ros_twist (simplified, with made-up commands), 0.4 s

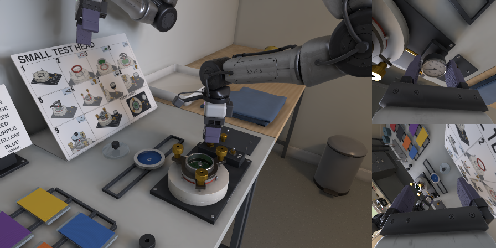R 375 43 314, 2 54 -84, 37 -79 -50, 94. L 38 164 82, 0 0 -100, -17 -99 0, 55. Base. Camera 204 797 464, -13 -87 -49, -99 11 6

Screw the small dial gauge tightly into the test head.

right_twist: {linear: {x: 0.000, y: 0.000, z: 0.000}, angular: {x: 0.00, y: 0.00, z: 0.00}}
right_gripper: {position: 0.094}
left_twist: {linear: {x: 0.000, y: -0.001, z: 0.002}, angular: {x: 0.00, y: 0.00, z: 2.13}}
left_gripper: {position: 0.055}
cmd_vel: {linear: {x: 0.000, y: 0.000}, angular: {z: 0.000}}
